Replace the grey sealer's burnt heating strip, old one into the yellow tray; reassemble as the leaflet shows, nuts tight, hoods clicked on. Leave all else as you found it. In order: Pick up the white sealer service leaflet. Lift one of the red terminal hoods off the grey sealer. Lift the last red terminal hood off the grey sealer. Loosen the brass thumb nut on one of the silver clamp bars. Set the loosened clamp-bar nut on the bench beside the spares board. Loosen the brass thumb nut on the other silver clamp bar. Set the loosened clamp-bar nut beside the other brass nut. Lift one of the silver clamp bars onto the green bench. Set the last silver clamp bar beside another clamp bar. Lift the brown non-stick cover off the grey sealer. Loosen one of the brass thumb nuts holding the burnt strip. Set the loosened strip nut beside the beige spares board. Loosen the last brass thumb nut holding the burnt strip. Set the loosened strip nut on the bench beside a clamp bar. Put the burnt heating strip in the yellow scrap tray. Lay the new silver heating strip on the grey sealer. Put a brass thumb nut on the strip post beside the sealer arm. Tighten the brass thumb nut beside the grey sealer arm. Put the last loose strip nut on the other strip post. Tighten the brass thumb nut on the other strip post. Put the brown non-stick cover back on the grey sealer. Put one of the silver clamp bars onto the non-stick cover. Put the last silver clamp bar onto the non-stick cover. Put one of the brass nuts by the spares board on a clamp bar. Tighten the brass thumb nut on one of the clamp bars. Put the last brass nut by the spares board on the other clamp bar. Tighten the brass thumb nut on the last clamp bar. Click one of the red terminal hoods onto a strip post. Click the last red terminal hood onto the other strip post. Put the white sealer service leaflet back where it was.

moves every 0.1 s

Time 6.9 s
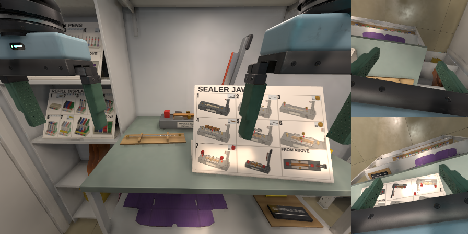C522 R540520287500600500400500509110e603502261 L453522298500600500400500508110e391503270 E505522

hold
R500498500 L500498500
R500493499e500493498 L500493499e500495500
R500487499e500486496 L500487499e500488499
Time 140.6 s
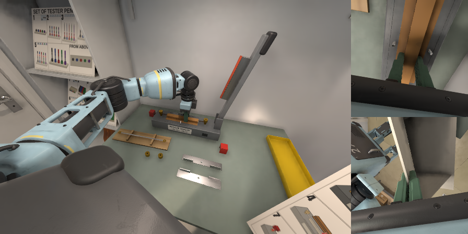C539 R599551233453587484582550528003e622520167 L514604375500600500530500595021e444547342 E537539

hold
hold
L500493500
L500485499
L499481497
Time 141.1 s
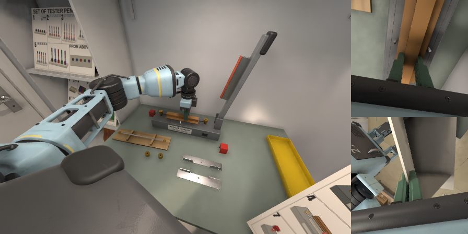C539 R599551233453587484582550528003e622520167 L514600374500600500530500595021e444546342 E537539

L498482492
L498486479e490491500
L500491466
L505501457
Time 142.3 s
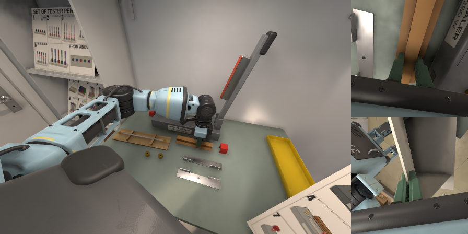C539 R599551233453587484582550528003e622520167 L528618344500600500530500595021e451553341 E537539

L500512500
L500505501
hold
hold
hold
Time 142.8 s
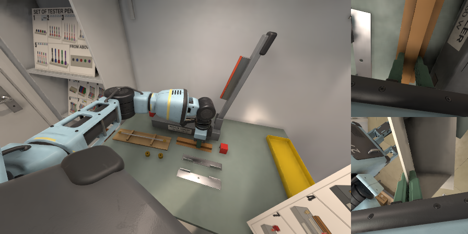C539 R599551233453587484582550528003e623520167 L528619344500600500530500595021e452554341 E537539

L500501501500500500513
hold
hold
hold
L500498500
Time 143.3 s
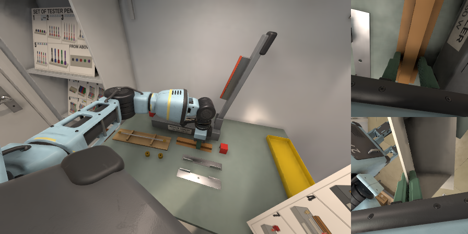C539 R599551233453587484582550528003e622520167 L528620344500600500530500595034e452555341 E537539

L500490500
L497481500500502500500
L488472503500510500500
L478467506500520500500
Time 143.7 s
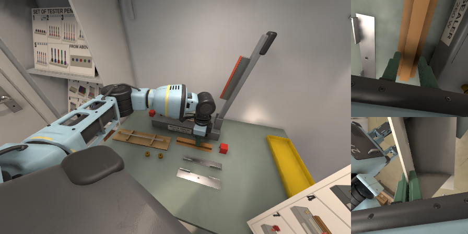C539 R599551233453587484582550528003e622520167 L526612345500600500536500593034e449551341 E537539

L467468513501530500500e468481502
L460473520501536500500e462483500
L458478525500538500500e462488498
L458481528500539500500
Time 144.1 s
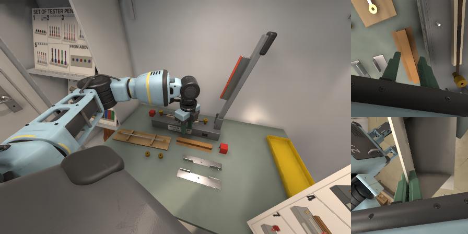C539 R599551233453587484582550528003e623520167 L510600352500600500576500565034e434544341 E537539

L459484532501539500500
L459485535501539500500
L461488536501539501500
L463489539501540501500
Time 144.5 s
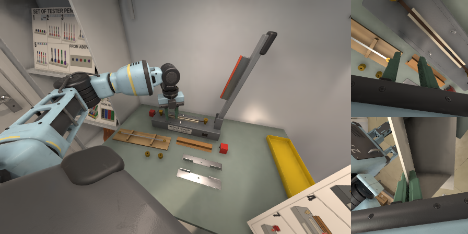C539 R599551233453587484582550528003e623520167 L492593367500600500599500512034e421543339 E537539

L467491539501539500500e489495497
L472494537501537500500e494494498
L479496530501529500500
L487498521501519500500
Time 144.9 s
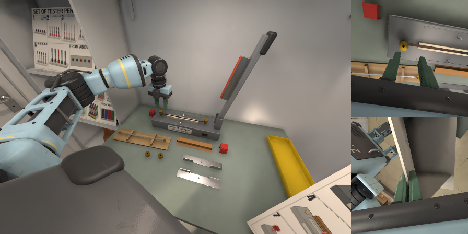C539 R599551233453587484582550528003e623520167 L480590382501600499592499461034e418541338 E537539

L494500511501509501500
hold
hold
L500500499500500500500
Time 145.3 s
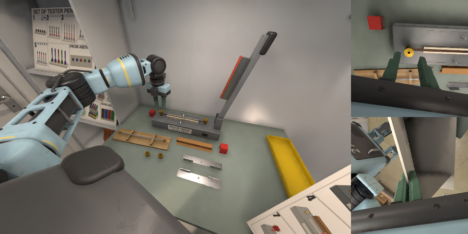C539 R599551233453587484582550528003e622520167 L478590385500600500588500453034e418542338 E537539

L499501500
L499508500
L499515500
L499519500
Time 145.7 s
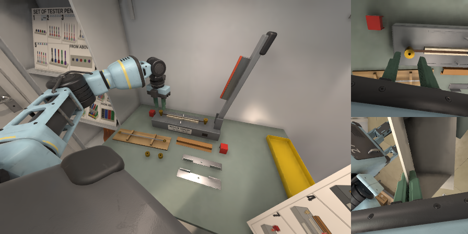C539 R599551233453587484582550528003e622520167 L478594385500600500588500453034e418543338 E537539

L500518500
L500515500
L500511500
L500507500
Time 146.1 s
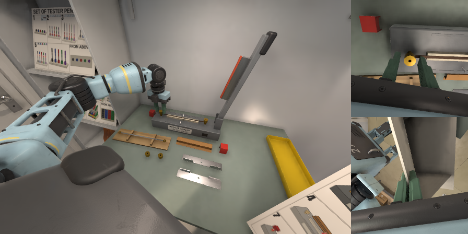C539 R599551233453587484582550528003e622520167 L478600385500600500588500453034e417545338 E537539

hold
hold
L500499500500500500466
hold
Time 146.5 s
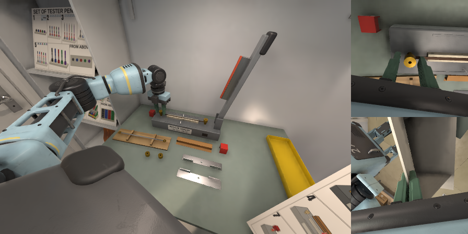C539 R599551233453587484582550528003e623520167 L478601385500600500588500453027e418546338 E537539

hold
hold
hold
hold
L499500500500481499500
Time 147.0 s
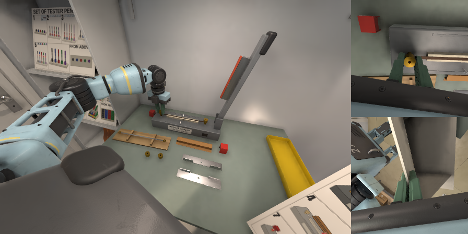C539 R599551233453587484582550528003e622520167 L478601385500600500590500456020e418546338 E537539

L499500500500461499500
L499500500499451499500e499497500
L499500500499447499500
L499500500499445499500
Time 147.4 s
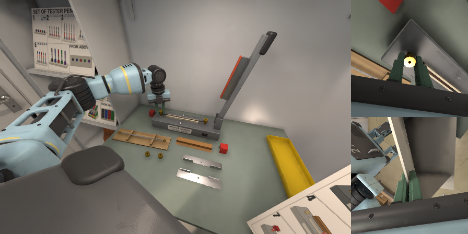C539 R599551233453587484582550528003e622520167 L478601385500600500596500528020e417545338 E537539

L499500500499444499500
L499500500499445500500e500499500
L499500500499444500500
L498500500499444500500
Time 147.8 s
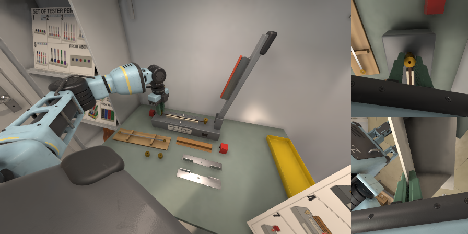C539 R599551233453587484582550528003e622520167 L478601385500600500544500590020e417545338 E537539

L498500500499444500500
L498500500499445500500e500498500
L499500499499445500500
L499500499499445500500
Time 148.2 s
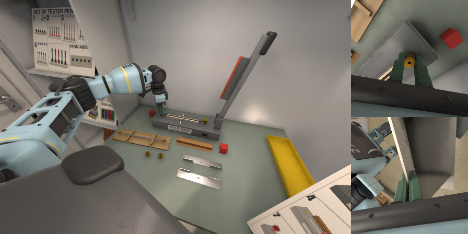C539 R599551233453587484582550528003e622520167 L478601385500600500463499593019e417545338 E537539

L499500499499446500500
L499500499499445499500e499498500
L499500499499445499500
L499500499498445499500
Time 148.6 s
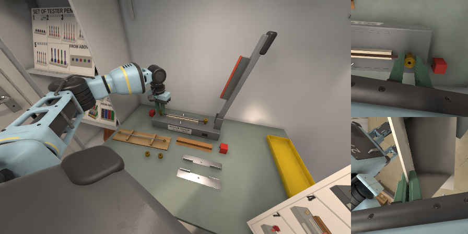C539 R599551233453587484582550528003e622520167 L478601385499600501407499536019e417545338 E537539

L499500499498445499500
L499500499498445499500e500498500
L499500499499444499500
L499500499499445499500
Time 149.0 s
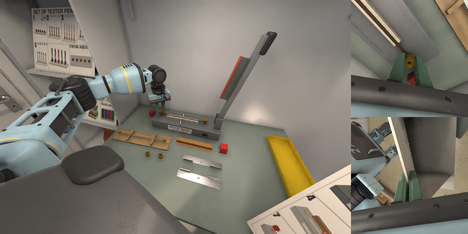C539 R599551233453587484582550528003e622520167 L478601385499600500411500455019e417545338 E537539

L499500499499445499500
L499500499499445499500e499499500
L499500499499446499500
L499500499499448499500
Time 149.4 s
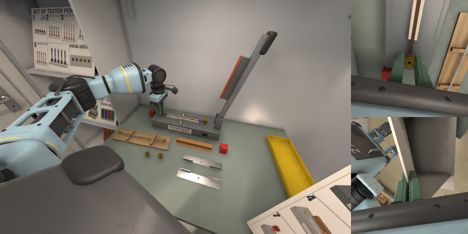C539 R599551233453587484582550528003e622520167 L478601385500600500471500404019e417545338 E537539

L499500499499456499500
L499500499499473500500
L499500499499490500500
hold
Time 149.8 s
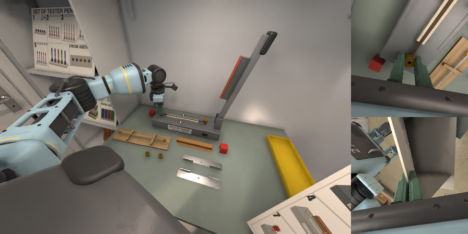C539 R599551233453587484582550528003e622520167 L478601385500600500504500400019e417546338 E537539

hold
L499500499499501500510
hold
hold
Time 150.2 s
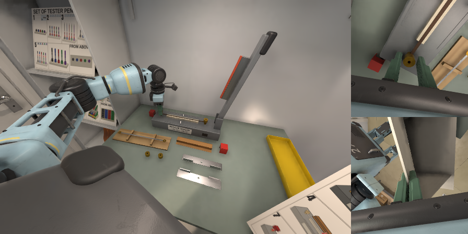C539 R599551233453587484582550528003e623520167 L478601385500600500504500400029e417546338 E537539

L500500500500500500500
L500500500500510500500
L500500500501528500500e501497501
L500501500501543500500
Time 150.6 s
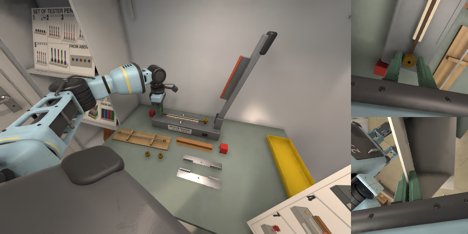C539 R599551233453587484582550528003e622520167 L478601385500600500476500403029e417546338 E537539

L500500500501551500500
L499500500501554500500e501499501
L500500500501555500500
L500500500501555500500
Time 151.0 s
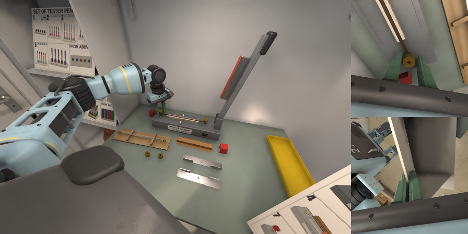C539 R599551233453587484582550528003e622520167 L478601385500600500414500450029e417545338 E537539

L500501500501555501500
L500499500501556501500e502497501
L500500500501556500500
L500500500501555500500
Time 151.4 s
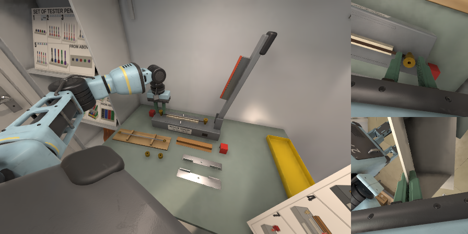C539 R599551233453587484582550528003e622520167 L478601385500600500405500531029e417545338 E537539

L499501500501554501500
L500500500501555500500e500498500
L500499500501556500500
L500499500501555500500
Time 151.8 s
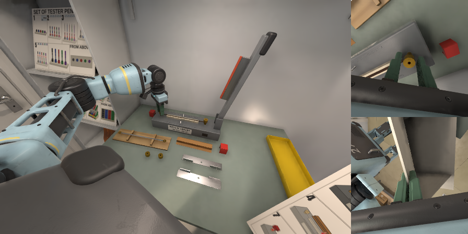C539 R599551233453587484582550528003e623520167 L478601385500600500458500591029e417546338 E537539

L500501500501555501500
L500500500501555501500e500498500
L500500500501555500500
L500500500501555500500
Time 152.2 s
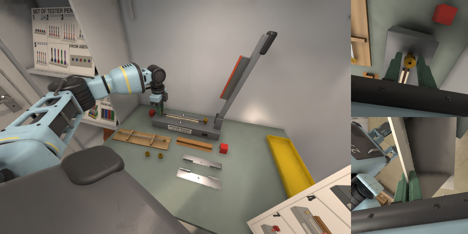C539 R599551233453587484582550528003e622520167 L478601385501600500539500592029e417545338 E537539

L500500500501555501500
L500500500501555501500e501498500
L500500500501555500500
L500500500501555500500
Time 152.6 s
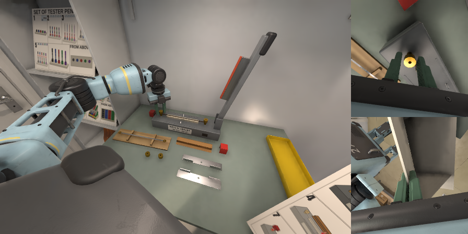C539 R599551233453587484582550528003e623520167 L478601385500600500594500534029e417546338 E537539

L499501500501555500500e499499500
L500499500501553500500
L500499500501549500500
L500500500500536500500
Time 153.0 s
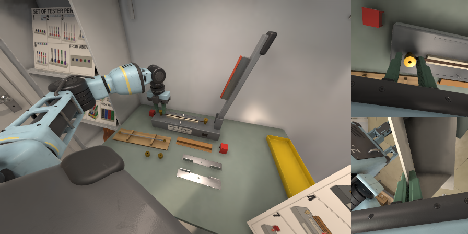C539 R599551233453587484582550528003e622520167 L478601385500600500592500461029e417545338 E537539

L500501500500517500500
hold
hold
L500500500500500500471
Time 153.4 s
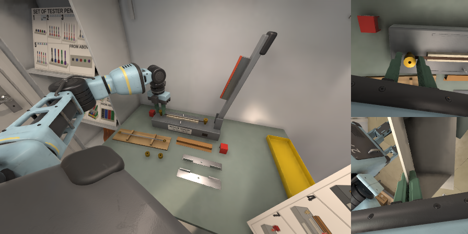C539 R599551233453587484582550528003e622520167 L478601385500600500588500453029e417546338 E537539

hold
hold
hold
L499500500500489500500
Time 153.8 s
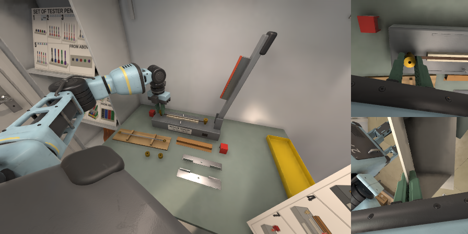C539 R599551233453587484582550528003e622520167 L478601385500600500589500454020e417546338 E537539

L499500500500471500500
L499500500499457500500e500497500
L499500500499450500500
L499500500499446500500
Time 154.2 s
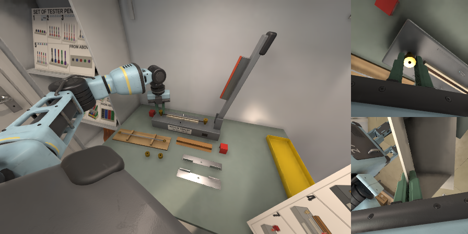C539 R599551233453587484582550528003e622520167 L478601385500600500598500518020e417545338 E537539

L499500500499445499500
L499500500499444499500e499498500
L499500500499444499500
L498500500499445500500
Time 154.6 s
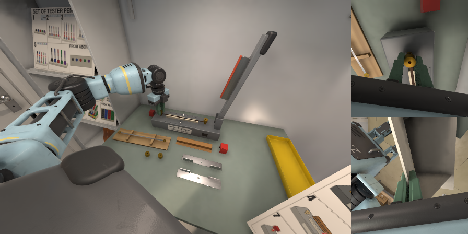C539 R599551233453587484582550528003e622520167 L478601385500600500553500585020e417545338 E537539

L498500500499445500500
L498500500499444500500e500499500
L498500500499444500500
L498500499499445500500
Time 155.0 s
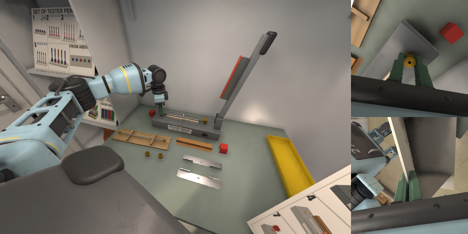C539 R599551233453587484582550528003e622520167 L478601385500600501473499596020e417545338 E537539

L498500499499444500500e500499500
L498500499498445499500
L498500499498445499500
L498500499498444500500
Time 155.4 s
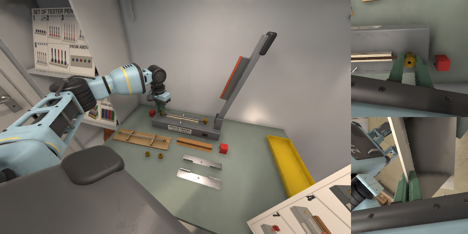C539 R599551233453587484582550528003e622520167 L478601385500600501411500545020e417546338 E537539

L498500499498444500500e500498500
L499500498499446499500
L499500498499445499500
L499500498499445499500
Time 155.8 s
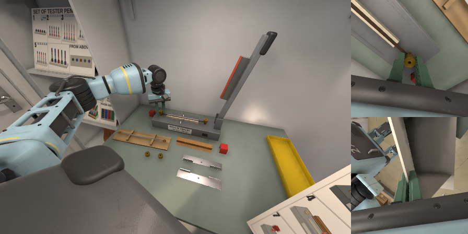C539 R599551233453587484582550528003e622520167 L478601385500600500406500465020e418546338 E537539

L499500499499445499500e499499500
L499500499499445499500
L499500499499444499500
L499500499499447499500
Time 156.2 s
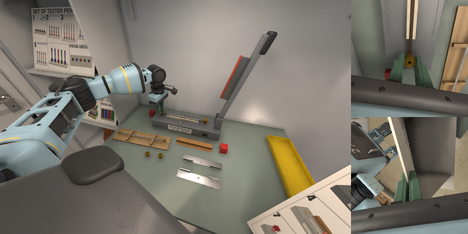C539 R599551233453587484582550528003e622520167 L478600385500600500462500407020e417546338 E537539

L500500499499451500500e499498499
L500500499499464500500
L500500499499483500500
hold
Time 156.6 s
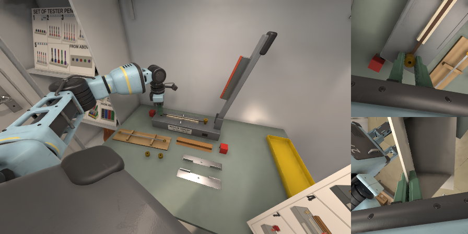C539 R599551233453587484582550528003e623520167 L478601385500600500504500400020e417545338 E537539

hold
L500500499500500500510
L500500499500500500509
hold
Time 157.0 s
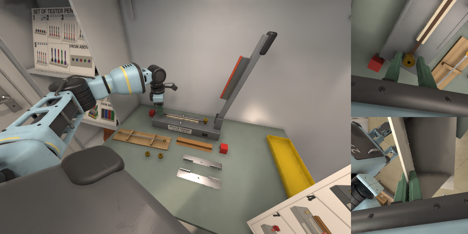C539 R599551233453587484582550528003e623520167 L478601385500600500504500400029e417546338 E537539

hold
L499500501500503500500
L500500501500519500500
L500500500501537500500
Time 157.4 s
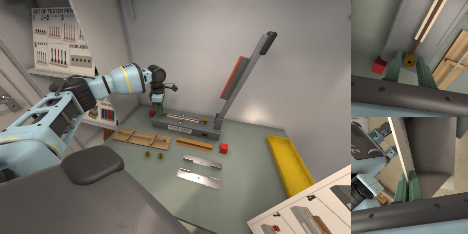C539 R599551233453587484582550528003e623520167 L478601385500600500484500401029e417546338 E537539

L500500499501548500500e501498501
L500500500501552500500
L500500501501555500500
L499501500501555501500
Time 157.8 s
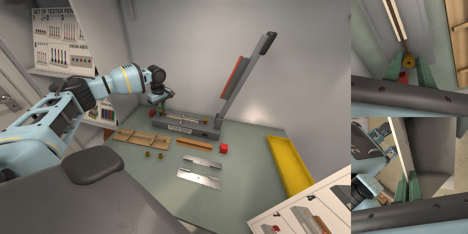C539 R599551233453587484582550528003e623520167 L478601385500600500419500442029e417546338 E537539

L500500500501555500500e500498500
L500500500501555500500
L500499500501555500500
L500500499501555501500
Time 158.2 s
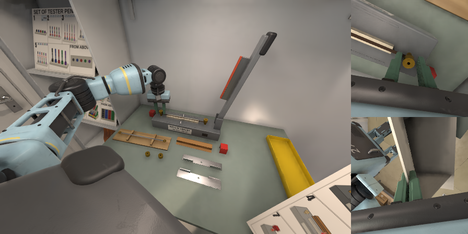C539 R599551233453587484582550528003e623520167 L478601385500600500402500520029e417546338 E537539

L500500500501555501500e500498500
L500501500501555501500
L500500500501555500500
L500500500500556500500
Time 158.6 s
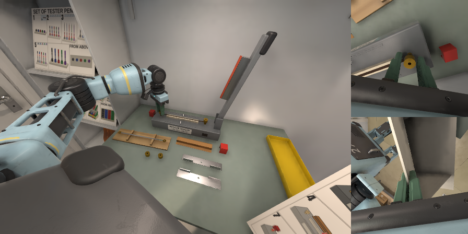C539 R599551233453587484582550528003e622520167 L478601385500600500448500586029e417546338 E537539

L500500500501555501500e502498501
L500500500501556500500
L500499500501556500500
L499501500501555500500
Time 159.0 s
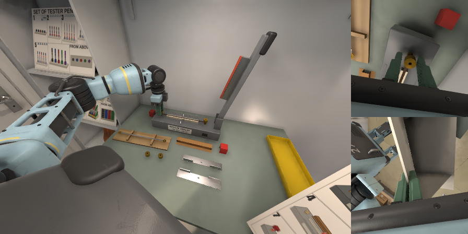C539 R599551233453587484582550528003e623520167 L478601385500600500529500596029e417546338 E537539

L500500500501554500500e500497500
L500500500501555501500
L500499500501555500500
L500501500501555500500
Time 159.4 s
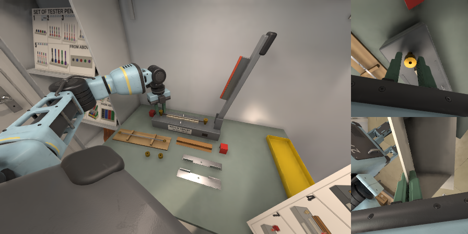C539 R599551233453587484582550528003e622520167 L478601385500600500590500544029e417546338 E537539

L500500501501555500500e500498500
L500500500501555500500
L500499500501551500500
L500500500501544500500
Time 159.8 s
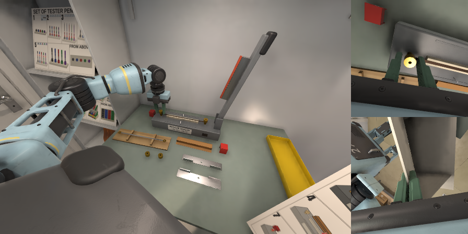C539 R599551233453587484582550528003e622520167 L478601385500600500595500467029e417545338 E537539

L500501500501526500500
L500500500500509500500
hold
L500500500500500500471
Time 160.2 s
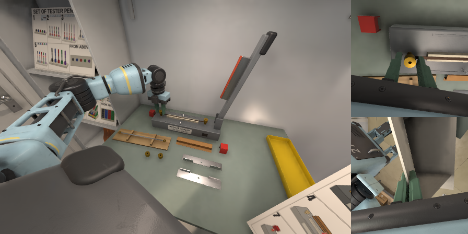C539 R599551233453587484582550528003e622520167 L478601385500600500588500453029e417546338 E537539

hold
hold
hold
L499500500500497500500
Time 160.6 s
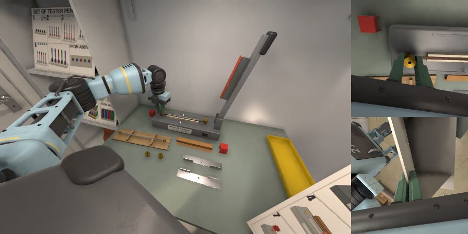C539 R599551233453587484582550528003e622520167 L478601385500600500589500453021e417546338 E537539

L499500500500481500500
L499500500500463500500e501497501
L499499500499452500500
L499499500499447500500
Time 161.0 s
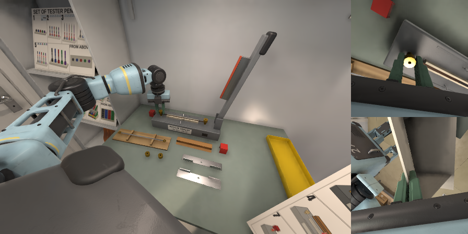C539 R599551233453587484582550528003e622520167 L478601385500600500600500508021e417545338 E537539

L499499500499445499500
L499499500499445499500e501498501
L499499500499445499500
L499499500499444499500
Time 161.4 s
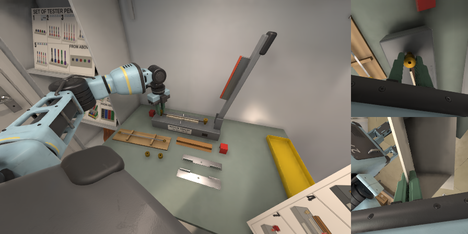C539 R599551233453587484582550528003e622520167 L478601385500600500561500579021e417545338 E537539

L498499500499445499500
L498499500499445499500e499498500
L498499500499445500500
L498499499499445500500
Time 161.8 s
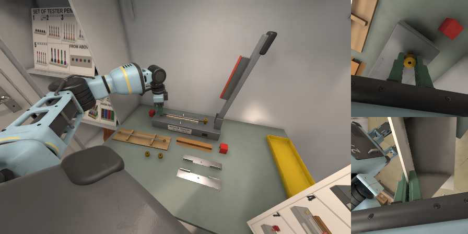C539 R599551233453587484582550528003e622520167 L478601385500600501483499599021e417545338 E537539

L498499499499444500500
L498499499498445500500e499498499
L498498499498445499500
L498498499498444499500
